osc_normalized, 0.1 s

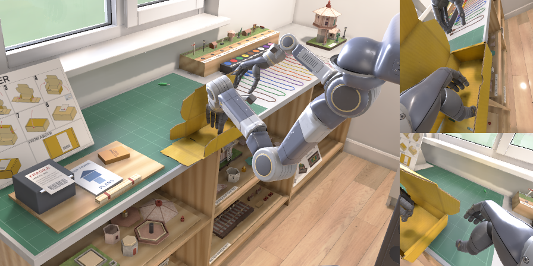R 610 -192 870, -1 42 -91, 98 20 8, 53, tips 15 13 124, 21 81 125, 4 80 125, -12 81 122, -27 83 109. L 549 27 799, -1 0 -100, -57 82 1, 49, tips 15 -15 124, 21 -79 125, 4 -79 125, -12 -79 122, -28 -82 109. Base. Camera -199 1167 1572, 51 -70 -50, -78 -62 6

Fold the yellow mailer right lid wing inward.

[0.034, 0.002, -0.002, 0.000, 0.000, 0.000, -0.10, 0.000, 0.000, 0.000, 0.000, 0.000, 0.000, 0.000, 0.000, 0.000, 0.000, 0.000, 0.000, 0.000, 0.000, 0.000, 0.010, 0.002, -0.056, -0.003, -0.002, -0.025, -0.03, 0.000, 0.000, 0.000, 0.000, 0.000, 0.000, 0.000, 0.000, 0.000, 0.000, 0.000, 0.000, 0.000, 0.000, 0.000, 0.000, 0.000, 0.000]
